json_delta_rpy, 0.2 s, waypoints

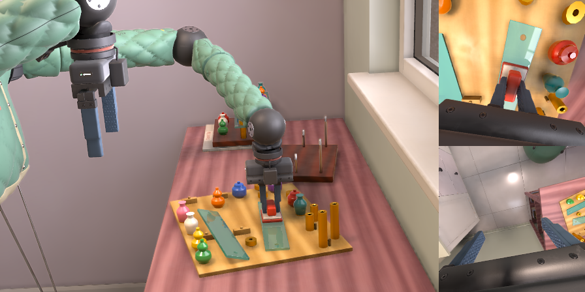R 524 -525 1180, 0 0 -100, 0 100 0, 110. L 776 34 802, 0 0 -100, 100 5 0, 21. Base. Camera 755 -1461 1463, -6 95 -31, 100 4 -7

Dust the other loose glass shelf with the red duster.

{"right": {"position": {"x": -0.4, "y": 0.3, "z": 0.1}, "rotation": {"roll": -0.1, "pitch": 0.0, "yaw": 0.0}}, "left": {"position": {"x": -1.9, "y": 30.1, "z": -2.4}, "grip": 0.12}, "base": {"forward": 0.4, "left": -0.3, "turn_left": 0.0}}
